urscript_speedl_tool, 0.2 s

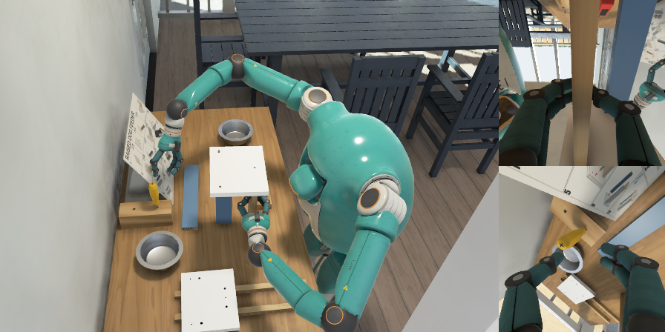R -265 1060 1093, -23 92 -33, 64 39 66, 55, tips 0 -37 145, 12 36 146, -12 35 146. L 50 1051 969, -8 2 100, -100 -3 -8, 11, tips 0 14 145, 12 -14 146, -12 -14 146. Base. Camera 1283, 2 68 73, 100 -4 0

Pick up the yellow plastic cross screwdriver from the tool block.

speedl(in_tool([0.012, -0.106, -0.002, -0.80, 0.24, 0.59]), a=5) # right
rq_move(143) # right
set_thumb([0.000, 0.000, 0.000]) # right
set_index([0.000, 0.000, 0.000]) # right
set_middle([0.000, 0.000, 0.000]) # right
speedl(in_tool([0.000, 0.000, 0.000, 0.00, 0.00, 0.00]), a=5) # left
rq_move(254) # left
set_thumb([0.000, 0.000, 0.000]) # left
set_index([0.000, 0.000, 0.000]) # left
set_middle([0.000, 0.000, 0.000]) # left
set_base([0.000, 0.000, 0.00])
